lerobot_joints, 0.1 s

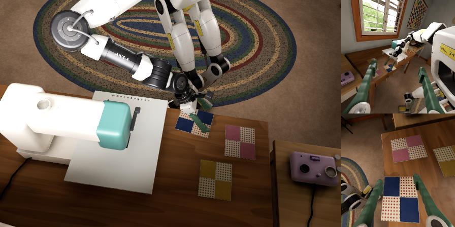R joints 49 80 -58 126 -27 -19 -114, 432 -346 49, 41 40 -82, 70 -72 0, 92. L joints 84 45 -28 118 -65 35 -104, 458 92 453, -19 -95 -26, -98 17 9, 124. Torso joints 436. Camera 749 -804 985, -38 33 -86, 60 80 4
{"right_j1.pos": 49.0, "right_j2.pos": 80.3, "right_j3.pos": -58.0, "right_j4.pos": 125.9, "right_j5.pos": -26.8, "right_j6.pos": -18.6, "right_j7.pos": -114.0, "right_grip.pos": 74, "left_j1.pos": 83.9, "left_j2.pos": 44.8, "left_j3.pos": -28.5, "left_j4.pos": 117.6, "left_j5.pos": -65.4, "left_j6.pos": 35.2, "left_j7.pos": -104.5, "left_grip.pos": 100, "t1.pos": 436.1}

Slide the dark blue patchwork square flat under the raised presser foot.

{"right_j1.pos": 49.1, "right_j2.pos": 78.4, "right_j3.pos": -58.1, "right_j4.pos": 124.4, "right_j5.pos": -27.2, "right_j6.pos": -19.0, "right_j7.pos": -114.7, "right_grip.pos": 74, "left_j1.pos": 83.9, "left_j2.pos": 44.8, "left_j3.pos": -28.5, "left_j4.pos": 117.5, "left_j5.pos": -65.4, "left_j6.pos": 35.2, "left_j7.pos": -104.5, "left_grip.pos": 100, "t1.pos": 436.1}
